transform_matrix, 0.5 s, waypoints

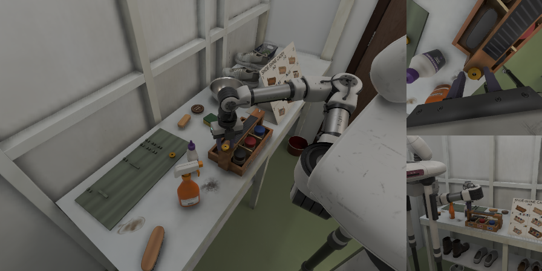R 600 -64 139, 0 0 -100, -48 -88 0, 42. Base. Camera 205 398 795, 53 -47 -70, -68 -73 -3
matrix: 0.880 -0.475 0.000 0.600 -0.475 -0.880 -0.001 -0.064 0.000 0.000 -1.000 0.139; gripper: 0.042
base: 0.000 0.000 0.000

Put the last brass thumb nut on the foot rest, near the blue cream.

matrix: 0.959 -0.283 0.002 0.624 -0.283 -0.959 -0.001 -0.050 0.002 0.000 -1.000 0.220; gripper: 0.046
